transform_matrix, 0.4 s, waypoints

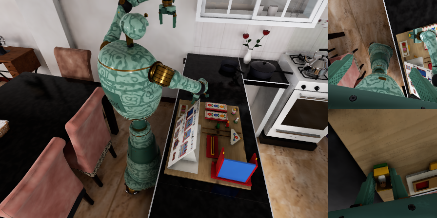R 484 -183 37, -11 24 -97, -92 -38 1, 28. L 425 72 654, 4 0 -100, 0 -100 0, 110. Base. Camera -599 -796 1071, 55 49 -68, 66 -75 -1
right matrix: 0.368 -0.923 -0.109 0.484 -0.893 -0.384 0.237 -0.183 -0.261 0.010 -0.965 0.037; gripper: 0.028
left matrix: 0.999 0.002 0.038 0.425 0.002 -1.000 -0.002 0.072 0.038 0.002 -0.999 0.654; gripper: 0.110
base: 0.000 0.000 0.000

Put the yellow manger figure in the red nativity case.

right matrix: 0.361 -0.927 -0.105 0.484 -0.898 -0.376 0.229 -0.183 -0.252 0.011 -0.968 0.041; gripper: 0.018
left matrix: 1.000 0.002 0.031 0.426 0.002 -1.000 0.005 0.071 0.031 -0.005 -1.000 0.654
